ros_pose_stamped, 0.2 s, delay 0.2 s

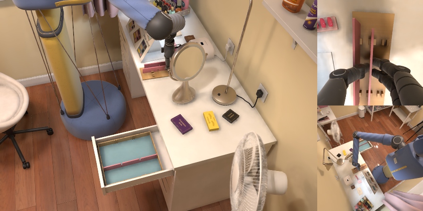R 577 -260 182, 0 0 -100, 7 -100 0, 0, tips 0 -10 176, 15 12 178, -15 12 178. Base. Camera 291 -1694 1558, 10 62 -77, 99 -14 2
pose: {position: {x: 0.5770, y: -0.2598, z: 0.1822}, orientation: {x: 0.999, y: 0.037, z: -0.001, w: 0.000}}
gripper: {position: 0.0000}
thumb: {thumb_x: 0.0000, thumb_y: -0.0097, thumb_z: 0.1755}
index: {index_x: 0.0152, index_y: 0.0116, index_z: 0.1780}
middle: {middle_x: -0.0152, middle_y: 0.0121, middle_z: 0.1778}
base: {forward: 0.0000, left: 0.0000, turn_left: 0.000}

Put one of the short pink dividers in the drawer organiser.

pose: {position: {x: 0.5772, y: -0.2594, z: 0.2200}, orientation: {x: 0.999, y: 0.037, z: -0.001, w: 0.000}}
thumb: {thumb_x: 0.0000, thumb_y: 0.0102, thumb_z: 0.1652}
index: {index_x: 0.0152, index_y: -0.0057, index_z: 0.1699}
middle: {middle_x: -0.0152, middle_y: -0.0029, middle_z: 0.1705}
